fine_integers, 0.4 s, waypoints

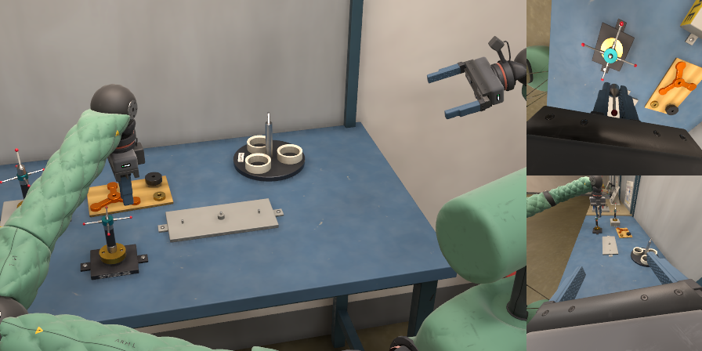R 710 -253 1141, 22 93 -28, 95 -15 26, 110. L 743 454 1014, -1 0 -100, 100 4 -1, 17. Camera -530 570 1863, 80 -26 -54, -32 -95 -1
70992,-25339,114144,-14683,-15241,-13688,11000,74329,45393,101395,-21776,-22597,59,1695

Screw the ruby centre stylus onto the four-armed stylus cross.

70974,-25317,114159,-14684,-15244,-13687,11000,73298,47870,102513,-18170,-25580,-10,45
